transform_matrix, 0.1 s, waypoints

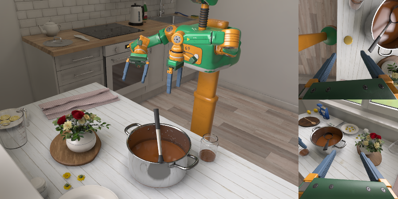R 466 -76 274, 70 44 -56, 53 -85 0, 80. L 360 80 254, 0 -1 -100, 98 19 0, 80. Camera 1197 712 742, -64 -60 -47, -70 72 3
right matrix: 0.478 0.531 0.700 0.466 0.299 -0.848 0.439 -0.076 0.826 -0.001 -0.564 0.274; gripper: 0.080
left matrix: -0.188 0.982 0.004 0.360 0.982 0.188 -0.014 0.080 -0.015 0.001 -1.000 0.254; gripper: 0.080

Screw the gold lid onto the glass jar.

right matrix: 0.484 0.518 0.705 0.467 0.297 -0.855 0.425 -0.077 0.823 0.004 -0.568 0.264
left matrix: -0.188 0.982 0.004 0.360 0.982 0.188 -0.014 0.080 -0.015 0.001 -1.000 0.243
